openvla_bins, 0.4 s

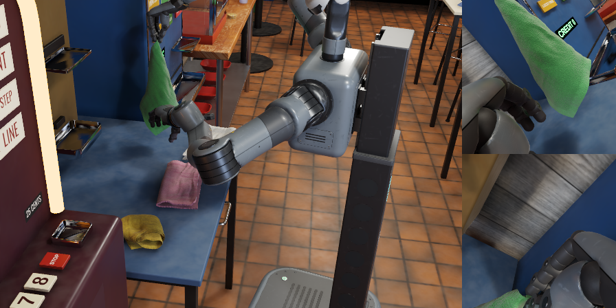R -246 -390 1862, -14 85 51, -92 -31 26, 0, tips 16 37 124, 24 53 125, 6 50 126, -13 48 121. L -208 -77 1798, -24 61 76, 48 75 -45, 54, tips 17 -11 123, 27 -82 125, 6 -82 125, -16 -82 121. Base. Camera 1705, 3 -88 -48

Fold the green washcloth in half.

129 130 126 115 173 133 1 128 128 128 128 128 128 128 128 128 128 128 128 130 126 125 147 117 109 145 128 128 128 128 128 128 128 128 128 128 128 128 128 128 128
